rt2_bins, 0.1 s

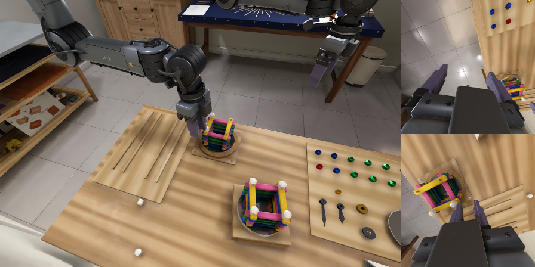R 423 -104 136, 9 2 -100, 23 -97 0, 28. L 594 270 220, 0 0 -100, 0 -100 0, 94. Base. Camera 705 -351 556, -48 44 -76, 70 71 -3

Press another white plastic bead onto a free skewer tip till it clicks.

0 135 109 123 129 124 109 180 128 128 128 128 128 128 0 128 128 128
